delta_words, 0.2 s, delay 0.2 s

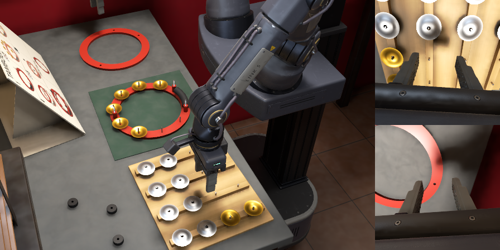R -301 854 1433, 0 100 0, -56 0 83, 44. L 45 882 721, -1 100 0, -36 0 93, 56. Camera 1766, 0 70 71, 100 0 0

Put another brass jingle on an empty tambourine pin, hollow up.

R right 0 L right 53 down 9 near 64 ccw 3
